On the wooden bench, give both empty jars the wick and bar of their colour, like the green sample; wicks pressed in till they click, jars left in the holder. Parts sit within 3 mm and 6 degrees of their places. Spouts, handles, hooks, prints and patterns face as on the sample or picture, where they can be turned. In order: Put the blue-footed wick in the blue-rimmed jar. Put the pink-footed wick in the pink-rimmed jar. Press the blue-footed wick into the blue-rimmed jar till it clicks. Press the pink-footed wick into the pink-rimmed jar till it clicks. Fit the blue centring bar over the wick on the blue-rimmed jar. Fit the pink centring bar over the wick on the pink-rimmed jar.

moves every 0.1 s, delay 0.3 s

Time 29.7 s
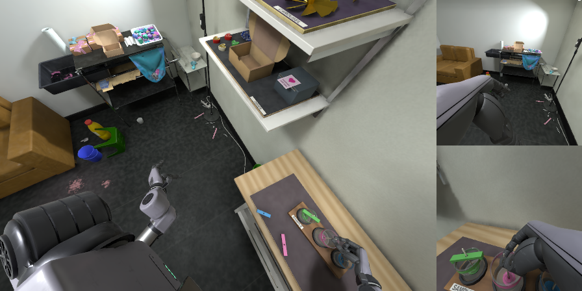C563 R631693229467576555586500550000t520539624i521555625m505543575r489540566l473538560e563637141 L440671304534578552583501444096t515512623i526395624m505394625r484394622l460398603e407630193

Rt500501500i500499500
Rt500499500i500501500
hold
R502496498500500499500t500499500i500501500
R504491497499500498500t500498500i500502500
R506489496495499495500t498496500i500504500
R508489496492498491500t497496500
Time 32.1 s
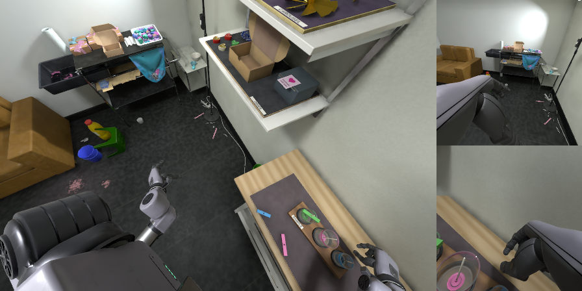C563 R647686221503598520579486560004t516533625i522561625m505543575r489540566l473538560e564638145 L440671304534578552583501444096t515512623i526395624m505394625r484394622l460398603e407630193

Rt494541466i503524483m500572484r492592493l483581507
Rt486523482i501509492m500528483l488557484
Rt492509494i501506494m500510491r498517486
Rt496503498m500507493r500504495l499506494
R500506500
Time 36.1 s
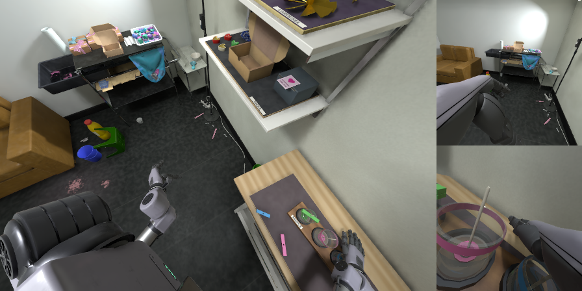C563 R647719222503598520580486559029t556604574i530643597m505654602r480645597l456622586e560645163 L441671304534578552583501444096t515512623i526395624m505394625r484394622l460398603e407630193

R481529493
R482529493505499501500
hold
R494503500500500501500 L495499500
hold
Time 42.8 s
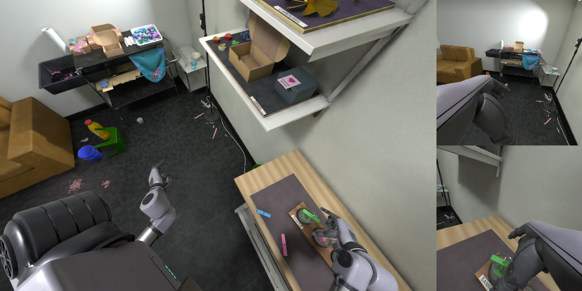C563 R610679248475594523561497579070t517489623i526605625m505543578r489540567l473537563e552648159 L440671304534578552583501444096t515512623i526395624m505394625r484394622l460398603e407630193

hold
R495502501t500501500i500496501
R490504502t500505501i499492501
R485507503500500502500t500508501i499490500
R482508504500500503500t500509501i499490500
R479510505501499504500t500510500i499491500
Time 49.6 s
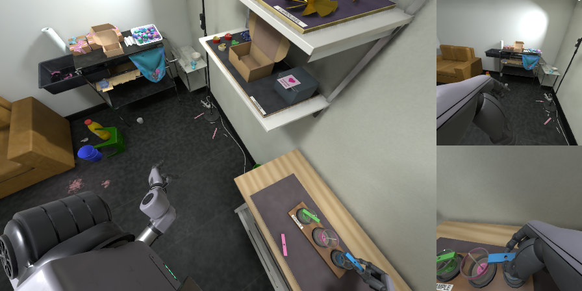C563 R642690209467578552592516535002t514536624i522560625m505545563r488542556l472540551e570624129 L440671304534578552583501444096t515512623i526395624m505394625r484394622l460398603e407630194

hold
R499503500499502500500
R498507500500503500500
R498509500500502500500
R500508500
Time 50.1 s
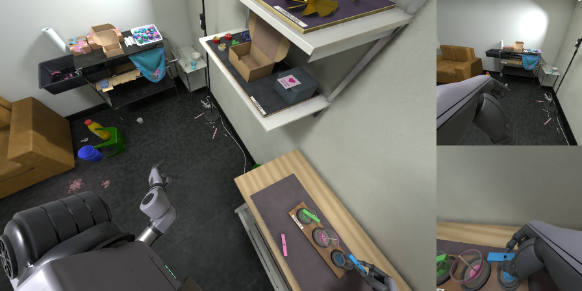C563 R644691207468579553593515533002t516535624i522560625m505545563r488543556l472540551e571624130 L440671304534578552583501444096t515512623i526395624m505394625r484394622l460398603e407630194

R501507500
R500509501
R499513500t503517494
R500515500
R501514500
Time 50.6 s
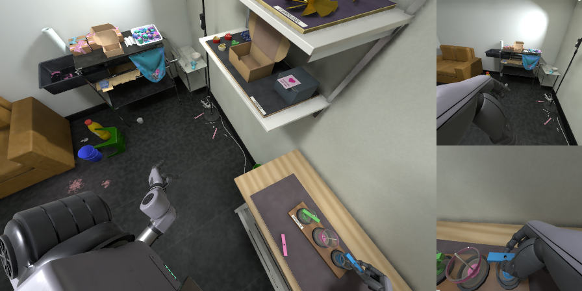C563 R644695207469579553594515531002t516535624i522560625m505545563r488543556l472540551e569627132 L440671304534578552583501444096t515512623i526395624m505394625r484394622l460398603e407630194

R500512500
R500510500
R500506500
R500503500
hold
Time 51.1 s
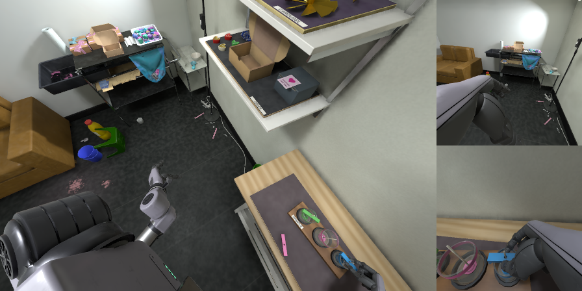C563 R644702207469579553594515531002t515535624i522560625m505545563r488543556l472540551e568631137 L440671304534578552583501444096t515512623i526395624m505394625r484394622l460398603e407630193

hold
Rt502513496i499488496
Rt501504499i500496499
Rt500499500i500501500
hold
Rt500499500i500501500
hold
Rt500497500i500503500
Rt500497500
Rt500497500m500500502r500499501l500499501
R500500500t500498500m500499505r500498505l500499504
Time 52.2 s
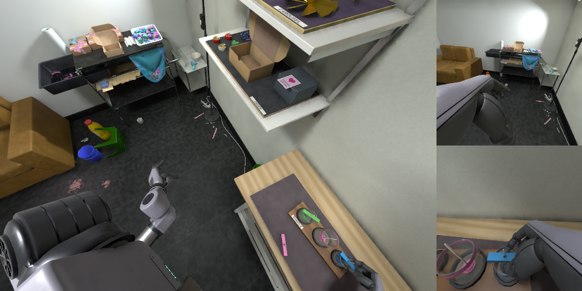C563 R644703207469579553594515531006t515533625i522562626m505545563r488543556l472540551e568632138 L440671304534578552583501444096t515512623i526395624m505394625r484394622l460398603e407630194

Rt500498500i500499500m500499505l500499504
Rt500498500
Rt500498500
Rt500498500
R500499500
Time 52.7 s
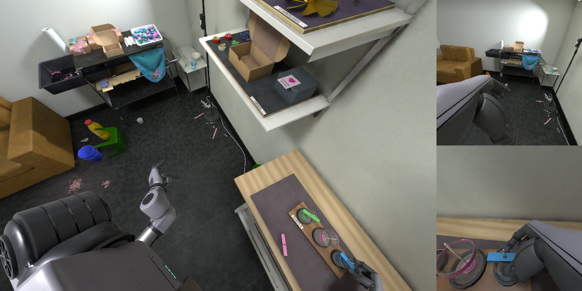C563 R644703207470579553594515531009t515530624i522564625m505544567r488541559l473539553e568632138 L440671304534578552583501444096t515512623i526395624m505394625r484394622l460398603e407630194

R499493499t500497500
R498486498
R490476498500504500500t500500501m500500502r500500502l500499501
R478471501500508501500t500501500i500501500m500500504r500499503l500499503
R461477505500511501500m500500504r500499504l500499503
R450486510501513500500
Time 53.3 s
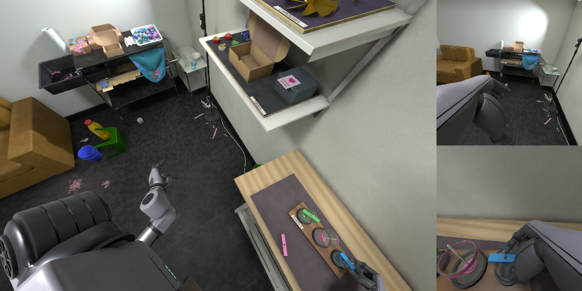C563 R643701207470579553594515531012t515527624i522564626m505544569r488541561l473539555e568630136 L440671304534578552583501444096t515512623i526395624m505394625r484394622l460398603e407630194

R443497513501513500500m500500502l500500502
R444504513501513500500r500500501
R445509514501514501500
R445514514501513501500
R448518513500513500500
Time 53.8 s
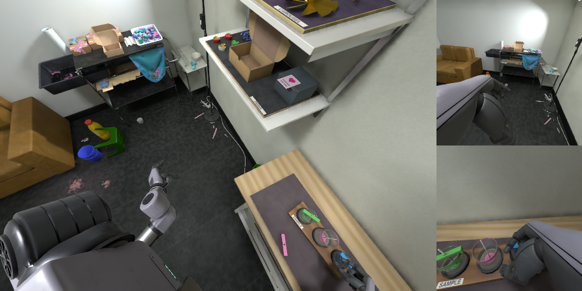C563 R624691210480579558598516512011t515528624i522565626m505543573r489540565l473538559e553629122 L440671304534578552583501444096t515512623i526395624m505394625r484394622l460398603e407630194

R449521513500513500500
R451526512500513501500
R457528511500512500500
R468528509500509500500
R479524506
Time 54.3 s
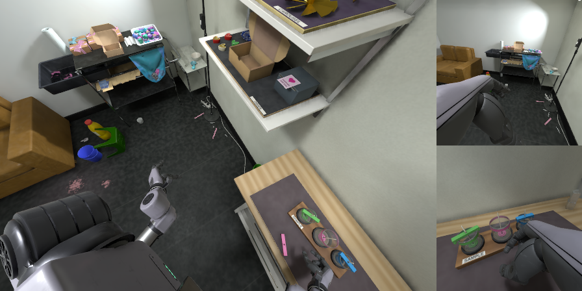C563 R596699217495579561598516487011t515528624i522565626m505543574r489540566l473538559e515645135 L440671304534578552583501444096t515512623i526395624m505394625r484394622l460398603e407630193

R492514502500501500500
hold
hold
hold
hold
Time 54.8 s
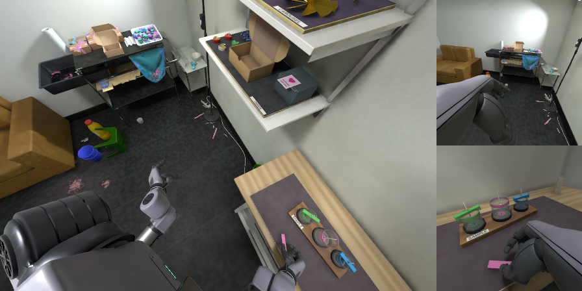C563 R582711221503579561595516475011t515528624i522565626m505543574r489540566l473538559e496646148 L440671304534578552583501444096t515512623i526395624m505394625r484394622l460398603e407630193

R500510500501500500500
R500520500
R500521501
R500516501
R500509500
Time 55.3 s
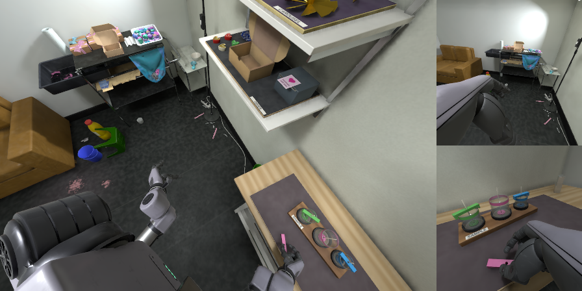C563 R582714221503579562595516475011t515528624i522565626m505543574r489540566l473538559e497646148 L440671304534578552583501444096t515512623i526395624m505394625r484394622l460398603e407630194

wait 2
R500500500
Rt500501500i500498500
Rt500504500i500495500
hold
Rt500504500i500495500
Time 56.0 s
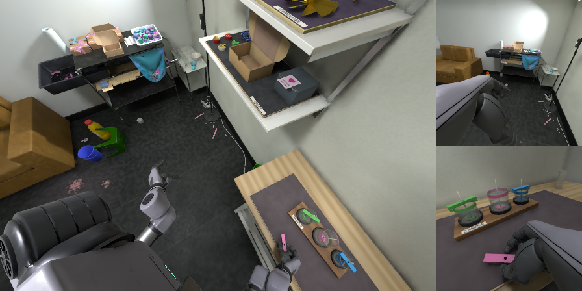C563 R582720221503578562595516475011t515528624i522565626m505543574r489540566l473538559e499647150 L440671304534578552583501444096t515512623i526395624m505394625r484394622l460398603e407630194

Rt500504500
Rt500502499i500497499
Rt501509497i499491496m500500498r500500498l500500498
Rt502515495i499485494m500500497r500500497
R500499500t502516495i499485494m500500497r500500497l500500497
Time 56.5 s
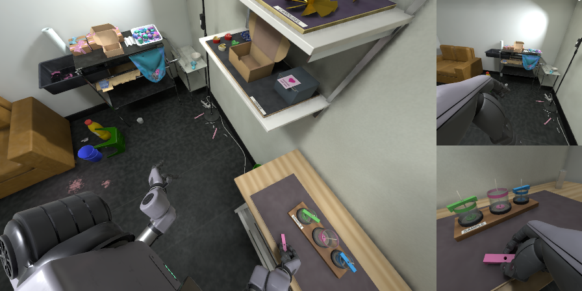C563 R582720221503578562595516475005t515532625i522560626m505543574r489540566l473538559e499647150 L440671304534578552583501444096t515512623i526395624m505394625r484394622l460398603e407630194

R501493500i499485494m500500497r500500497
R503484500i499485494m500500497r500500497l500500498
R509472501500495500500m500500497r500500497l500500498
R517462502500489500500t504516495m500500497r500501497l500500498
R528457504500485500500
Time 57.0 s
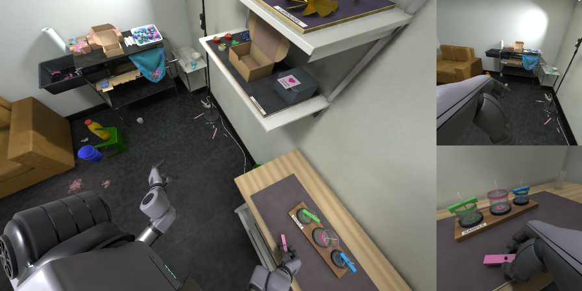C563 R582718221503578562595516475003t513533624i521558625m505544570r489540562l473538556e499647149 L440671304534578552583501444096t515512623i526395624m505394625r484394622l460398603e407630194

R535458506500484500500m500500497r500501498l500501498
R542461508500484500500
R545466508499484500500t505515495m500501497r500501498l500501498
R548472508499484500500
R551476509500484500500
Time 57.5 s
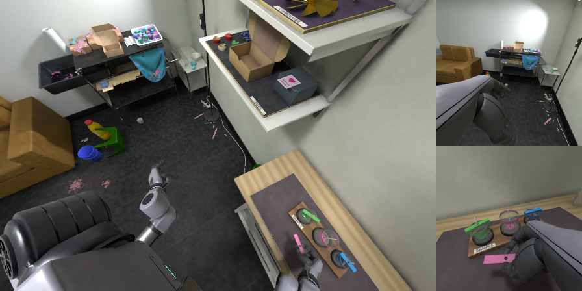C563 R594698223489578561599516496002t513533624i521558625m505544565r488541558l473538553e511647140 L440671304534578552583501444096t515512623i526395624m505394625r484394622l460398603e407630194

R554482509500484500500r500501499l500501499
R551488508500486500500
R541497507500490500500
R527505505500494500500
R512507503
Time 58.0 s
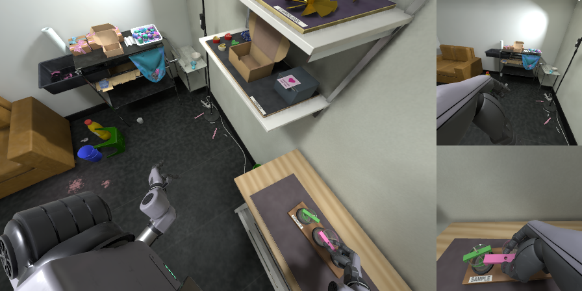C563 R620685227472579555595516525003t515533624i521558625m505545563r488543556l472540551e549640134 L440671304534578552583501444096t515512623i526395624m505394625r484394622l460398603e407630194

hold
R500501499500500500500
hold
hold
R500504501500501500500
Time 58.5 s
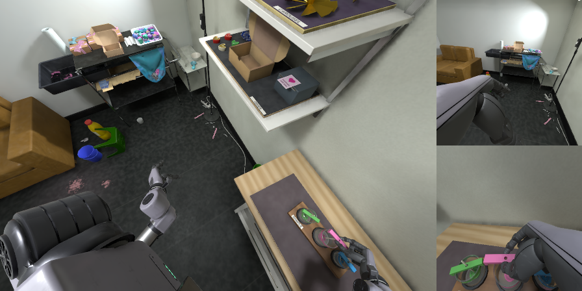C563 R630686229468579552593516533003t515533624i521558625m505545563r488543555l472540551e561637141 L440671304534578552583501444096t515512623i526395624m505394625r484394622l460398603e407630194

R500507502500502500500
R500508502
R501507501
R501508500
R500509500
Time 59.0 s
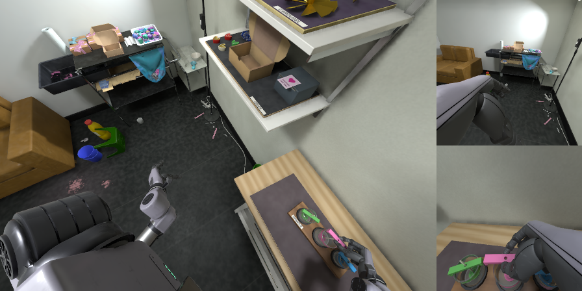C563 R630688229469579553594516531003t515533624i521558625m505545563r488543555l472540551e560638142 L440671304534578552583501444096t515512623i526395624m505394625r484394622l460398603e407630194

R499512500
R500514500
R500514500
R500512500
R500510500
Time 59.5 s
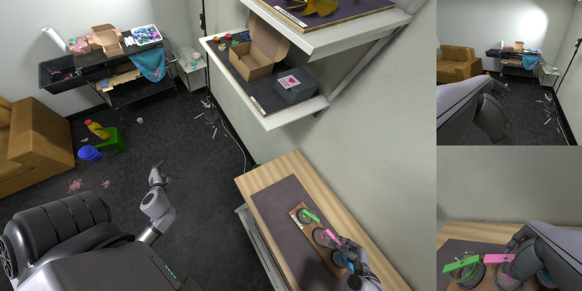C563 R630694230469579553594516531003t515533624i521558625m505545563r488543555l472540551e559640144 L440671304534578552583501444096t515512623i526395624m505394625r484394622l460398603e407630194

R500507500
hold
hold
Rt503512497i499488496
Rt501504499i500496499
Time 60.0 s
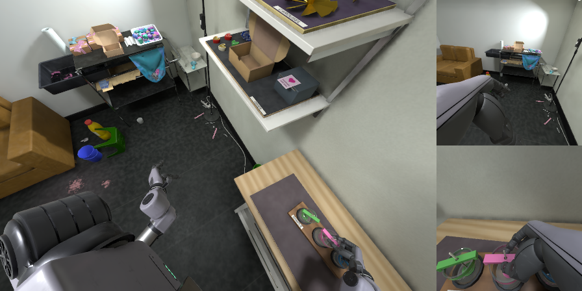C563 R630698230469579553594516531003t515533624i521558625m505545563r488543555l472540551e558642147 L440671304534578552583501444096t515512623i526395624m505394625r484394622l460398603e407630194

Rt500499500i500501500
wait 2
R500501500t500499500i500501500
Rt500497500i500502500
Ri500503500
Rt500499500i500502500
Rt500501500
hold
Ri500499500
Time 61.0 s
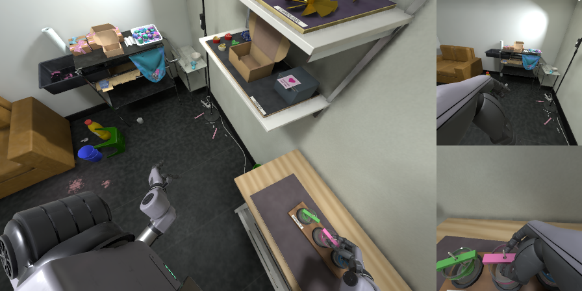C563 R630699229469579553594516531010t515528624i522562625m505545563r488543555l472540551e558642147 L440671304534578552583501444096t515512623i526395624m505394625r484394622l460398603e407630194

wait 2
R500499500
R500495500
R500488499i500501500m500500501r500499501l500500501
R502480496t500499500i500502500m500499505r500499505l500499504
R504473494i500502500m500498507r500498507l501498505
R505473492m500499507r500498507l501498506
R505479492i500501500m500500506r500499505
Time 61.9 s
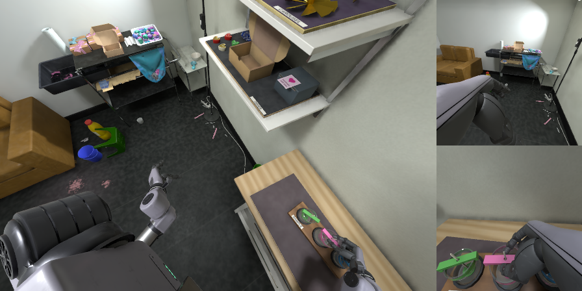C563 R630696229469579553594516531009t515530624i522562625m505545563r488543556l472540551e558641146 L440671304534578552583501444096t515512623i526395624m505394625r484394622l460398603e407630194

R503488495l500500503
Rr500500502
hold
hold
R498493493t500497500i500502500m500500501
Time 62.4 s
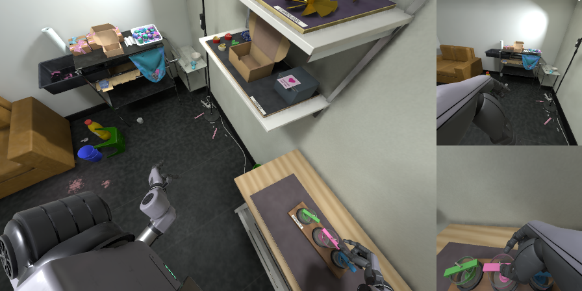C563 R633685226469579553594516531010t515529624i522564625m505543573r489540565l473537559e563635138 L440671304534578552583501444096t515512623i526395624m505394625r484394622l460398603e407630194

R496486487t500494500i500506500
R495482482t500491500i501509500
R495481482t500490500i501510500
R495481483t500489500i501510500
R495483486t500489500i501510500
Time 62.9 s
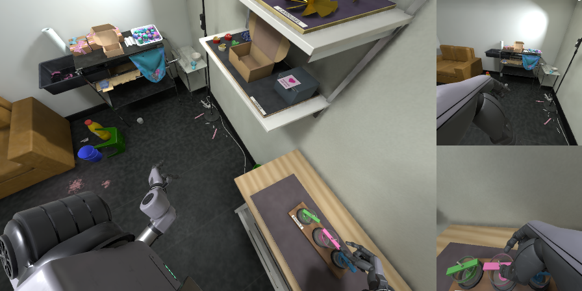C563 R632682223469579553594516531014t515526624i522567625m505543574r489540566l473538559e564631133 L440671304534578552583501444096t515512623i526395624m505394625r484394622l460398603e407630193

R496490492t500489500i501511500
Rt500489500i501511500
Rt500489500i501511500
Rt500489500i501510500
Rt500489500i501510500
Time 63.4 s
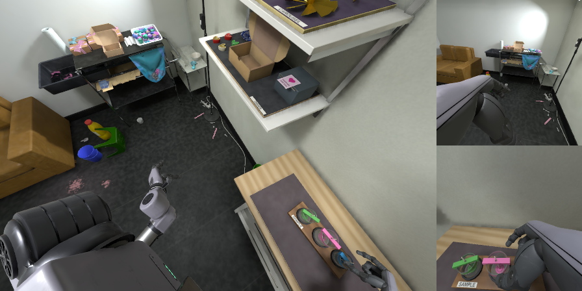C563 R629674216469579553594516531039t515509624i524584626m505543574r489540566l473538559e570615119 L440671304534578552583501444096t515512623i526395624m505394625r484394622l460398603e407630194

Rt501490499i501510499
Rt501493499
hold
hold
hold
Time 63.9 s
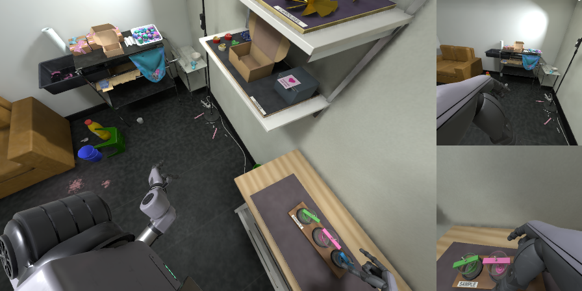C563 R629674216469579553594516531066t515491624i526602625m505543574r489540566l473538559e570614119 L440671304534578552583501444096t515512623i526395624m505394625r484394622l460398603e407630194

hold
hold
hold
hold
hold
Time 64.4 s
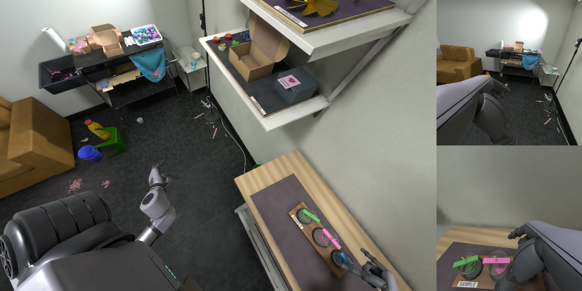C563 R629674216469579553594516531071t515488623i526605625m505543574r489540566l473538559e570614119 L440671304534578552583501444096t515512623i526395624m505394625r484394622l460398603e407630194

hold
hold
hold
hold
hold
